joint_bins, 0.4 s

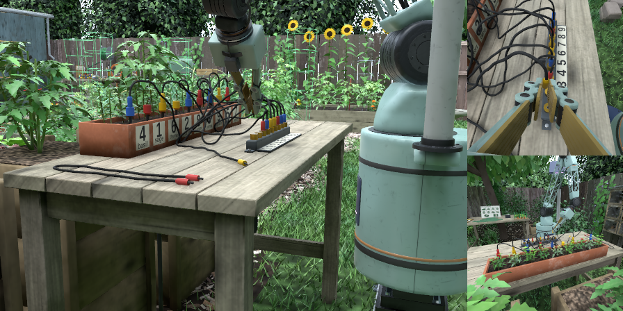R joints -19 24 145 118 -45 -9, 450 -74 126, 3 -65 -76, -100 4 -6, 11. Torso joints 33. Camera 20 1204 228, 35 -92 -18, -93 -36 1

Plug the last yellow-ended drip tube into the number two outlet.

127 148 123 134 120 136 0 128
